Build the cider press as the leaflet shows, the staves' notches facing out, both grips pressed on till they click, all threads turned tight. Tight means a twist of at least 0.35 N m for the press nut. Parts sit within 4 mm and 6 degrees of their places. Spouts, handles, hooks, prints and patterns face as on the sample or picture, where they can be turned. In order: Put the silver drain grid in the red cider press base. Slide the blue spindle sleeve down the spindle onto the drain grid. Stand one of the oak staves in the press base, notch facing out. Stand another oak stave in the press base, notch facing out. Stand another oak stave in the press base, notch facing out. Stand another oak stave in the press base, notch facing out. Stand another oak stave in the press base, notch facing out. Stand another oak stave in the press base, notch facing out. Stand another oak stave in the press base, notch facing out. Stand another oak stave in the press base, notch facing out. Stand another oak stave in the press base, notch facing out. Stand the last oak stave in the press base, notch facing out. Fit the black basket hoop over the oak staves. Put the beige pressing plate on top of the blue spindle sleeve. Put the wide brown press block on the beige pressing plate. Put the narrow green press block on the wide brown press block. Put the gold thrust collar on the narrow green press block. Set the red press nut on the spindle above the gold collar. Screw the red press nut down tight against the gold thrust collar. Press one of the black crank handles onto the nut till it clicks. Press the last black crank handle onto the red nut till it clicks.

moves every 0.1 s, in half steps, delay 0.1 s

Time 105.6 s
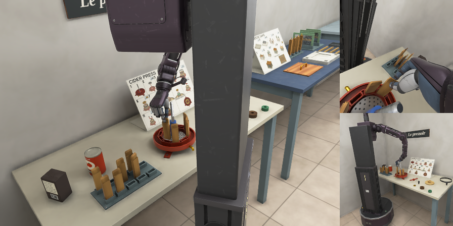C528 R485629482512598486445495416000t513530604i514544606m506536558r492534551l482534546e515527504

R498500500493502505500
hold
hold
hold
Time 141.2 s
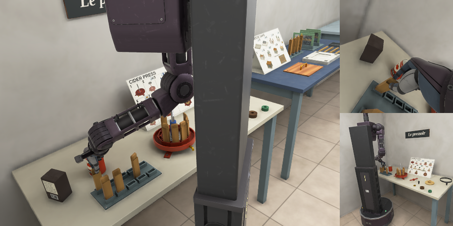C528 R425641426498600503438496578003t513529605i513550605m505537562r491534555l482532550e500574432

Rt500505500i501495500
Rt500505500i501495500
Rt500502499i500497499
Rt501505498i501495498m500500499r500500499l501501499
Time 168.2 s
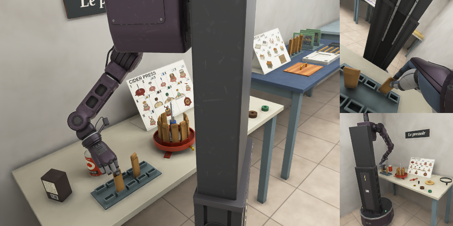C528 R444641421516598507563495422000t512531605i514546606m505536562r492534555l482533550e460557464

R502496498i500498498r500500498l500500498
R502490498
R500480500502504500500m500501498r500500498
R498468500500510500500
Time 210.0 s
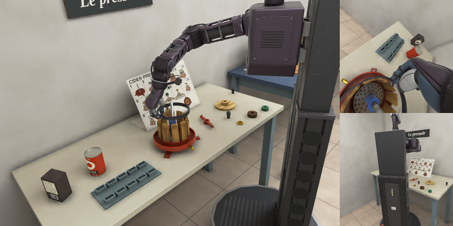C528 R481626484521596519426528439000t513534604i519543604m505544604r491535547l482535543e522565548

R507510509490502513500
R505512505488502516500
R502510500e512512515
R497508494e502502500
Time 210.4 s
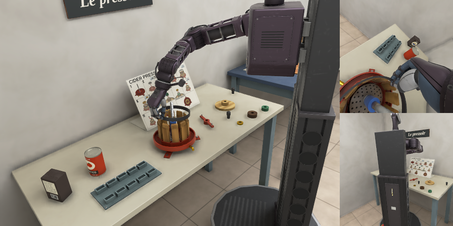C528 R481628486512598513423517439000t513534604i519543604m505544604r491535547l482535543e525568553

R493508493e495500489
R493508491e495502489
R495508493504502498500e494502487
R499508494505500495500e494500487
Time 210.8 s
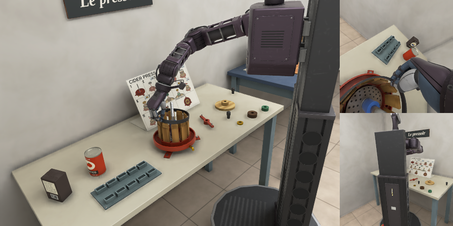C528 R480630485510599512423515438000t513534604i519543604m505544604r491535547l482535543e525569552

R499510496505500493500e494500487
R500510498505500493500e495500489
R500508498e495500491
R502506498504500498500
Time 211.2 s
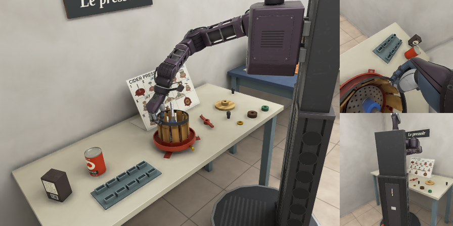C528 R480632485514598514423520439000t513534604i519543604m505544604r491535547l482535543e524569550

hold
hold
hold
R500498498
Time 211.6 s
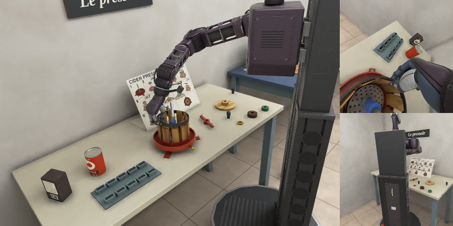C528 R480633485515598516423521439000t513534604i519543604m505544604r491535547l482535543e524569549

Rt504530483i498487493m499486491r500501500
Rt501511496i499496498m499495497
Rt500499500i501501500m500501500r500499500
Rt500497500i501502500m501504500r500499500
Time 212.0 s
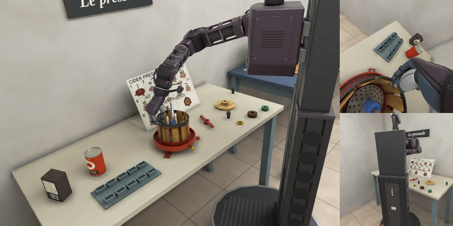C528 R480633485515598516423521440000t512534604i517544604m504544604r491536547l482535543e524569549

Rt500496500i501504500m501506501
Ri500503500m501504500
Rt500497500i500502500
Rt500498500i500501500m500501500r500500501l500499502
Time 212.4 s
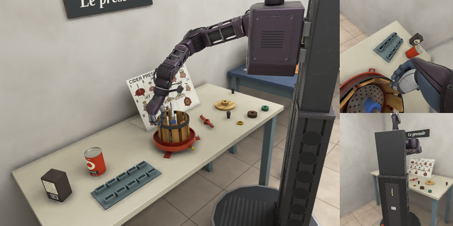C528 R480633485515598516423521440006t513530604i519548604m505549604r492535547l482535543e524569549

Ri501502501m500502501r500499505l500499503
R502500498t500498501r500499504l501498505
Ri501502501l500499503
Rr500501503
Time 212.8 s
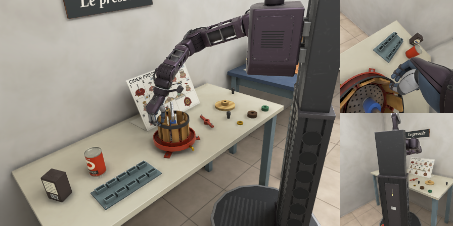C528 R480633485515598516423522440011t512527604i519550605m506551605r492534551l482534546e524569549

Rr500501503l500500501
Ri500501500
R500496498r500500502l501500501
R500490498l500500501
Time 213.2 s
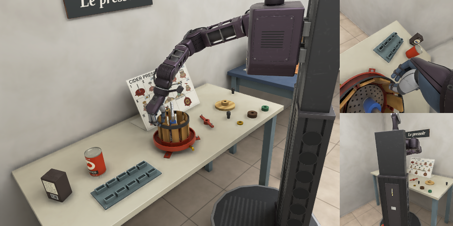C528 R480633484515598516423522440012t512527605i520551605m506551605r492535554l482533548e524569548

R500474502l500500501
R499456506r500499501l500500501
R498446518498504500500
R501448538496510499500
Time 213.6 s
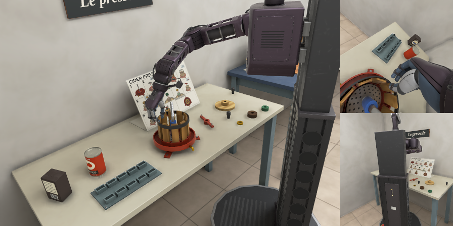C528 R479627485515598516423521440012t512527605i520552605m506551605r492534555l482533549e523566550

R508462562494516499500l500500501
R517484583490522497500
R523502598488526498500e559500585
R528512605486528500500l501499500e569506584
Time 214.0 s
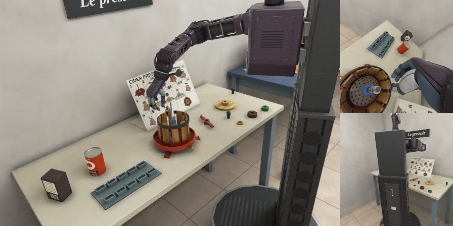C528 R481621499517598508416519448012t512527605i520552605m506551605r492534556l482533550e528563561

R530514607488528500500e577506581
R530514607488530500500e582506574
R528514607486530500500
R528514605486528502500
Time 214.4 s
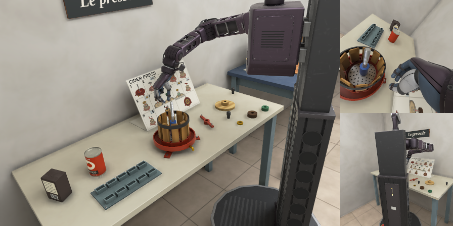C528 R486624520518598495408515465012t512527605i520552605m506551605r492533556l482532550e543564577

R533516601488526502500
R544516591490524501500
R553516572492518501500
R559516553496510502500
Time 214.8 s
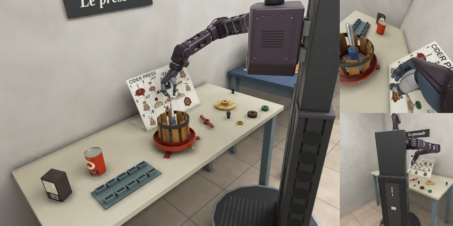C528 R494627540515598484403512480012t512527605i520552605m506551605r492533556l482532550e561565588

R554512531498504500500
R542508517500502500500
R525504507
R510502501
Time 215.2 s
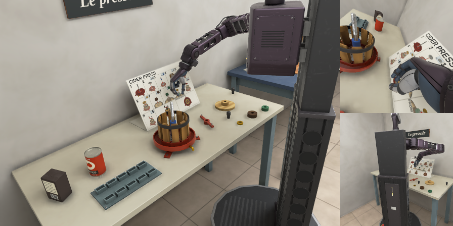C528 R503630546514597482402511484012t512527605i520552605m506551605r492533556l482532550e573565593

hold
hold
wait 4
R498500498
hold
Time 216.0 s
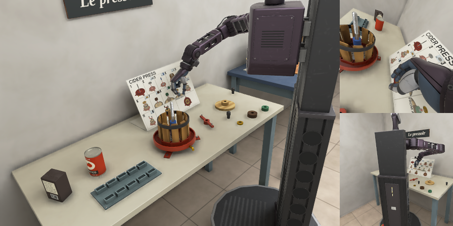C528 R504630547514597482402511484012t512527605i520552605m506551605r492533556l482532550e575565593

hold
hold
B498503498
B491511492
B481522484
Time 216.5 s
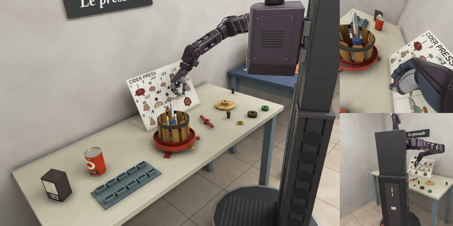C528 R504630547514597482402511484012t512527605i520552605m506551605r492533556l482532550e575565593

B473533477
B467540472
B464544470
B464544469
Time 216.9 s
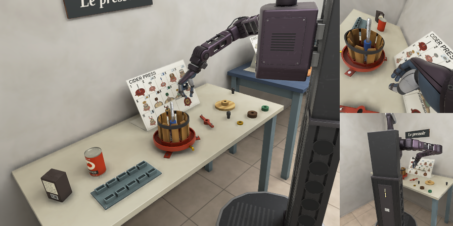C528 R514630536512597481401511490012t512527605i520552605m506551605r492533556l482532550e588565578

B467541471
B473534476
B480525483
B489513490
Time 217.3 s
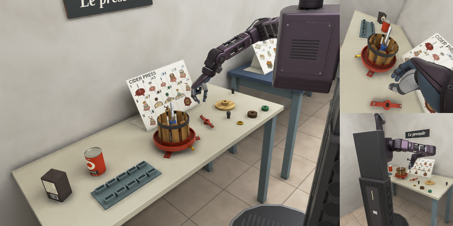C528 R527629520511598481401511499012t512527605i520552605m506551605r492533556l482532550e604565556

hold
hold
hold
hold
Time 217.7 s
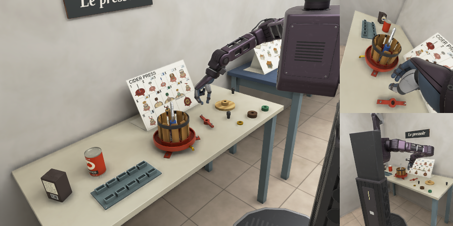C528 R529630518510597480401511501012t512527605i520552605m506551605r492533556l482532550e607565552

hold
hold
hold
hold
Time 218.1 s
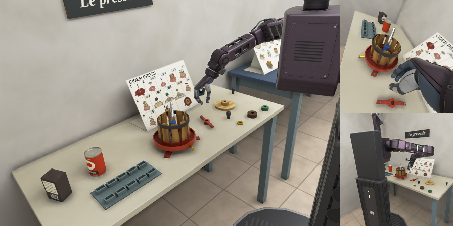C528 R529630518510597480401511500012t512527605i520552605m506551605r492533556l482532550e606565552

R503502510500502500500t500489500i500511500m500512500
R507506523498506502500t500480500i500521500m500521500
R512512547496510502500
R521518568493516505500
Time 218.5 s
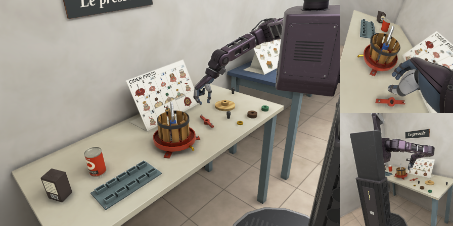C528 R529630520510597479401510502030t512518605i520561606m506561605r492533556l482532550e608565552

R531526587491520505500
R540530596491526507500
R549536599489528507500
R557538596489530509500
